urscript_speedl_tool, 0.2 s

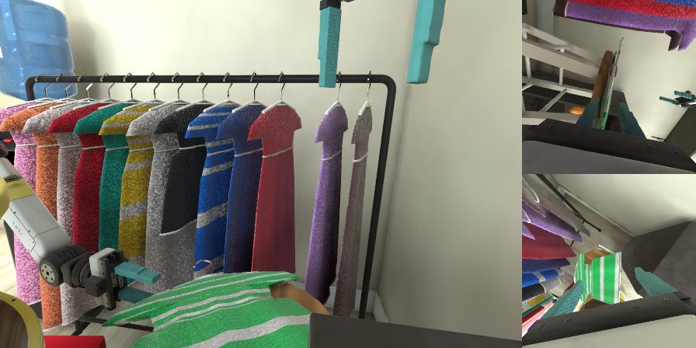R 128 -32 345, 0 100 0, 58 0 -82, 110. L -212 366 458, 93 -3 -35, -2 -100 5, 42. Camera 999, 0 26 97, 100 -1 0

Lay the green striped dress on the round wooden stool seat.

speedl(in_tool([0.000, 0.000, 0.000, 0.00, 0.00, 0.00]), a=5) # right
rq_move(0) # right
speedl(in_tool([0.000, 0.064, -0.134, 0.01, -0.04, -0.01]), a=5) # left
rq_move(114) # left
